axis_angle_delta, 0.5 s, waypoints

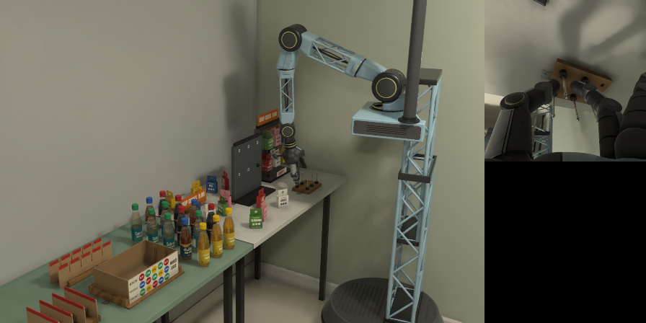R 509 -108 871, -17 -14 -98, 18 -98 11, 17, tips 0 -21 176, 30 122 159, 0 19 178, -30 123 158. Base. Camera -307 2625 1901, 36 -88 -31, -92 -38 0

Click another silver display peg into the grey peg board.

position: 0.0 0.0 -2.0; rotation: 0.12 -0.99 -0.09 0.2; gripper: 1.7; thumb: 0.0 0.0 0.0; index: 0.0 0.3 -0.3; middle: 0.0 0.0 0.0; ring: 0.0 0.2 -0.2
base: 0.0 0.0 0.0
